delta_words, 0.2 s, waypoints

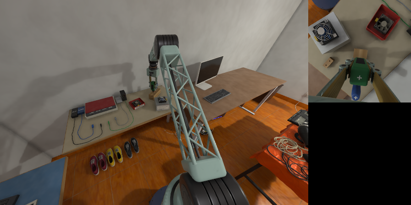R -11 652 1060, 0 100 0, -88 0 47, 41. Camera 796, 0 64 77, 100 0 0

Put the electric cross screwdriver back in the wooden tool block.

R down 1 open 31
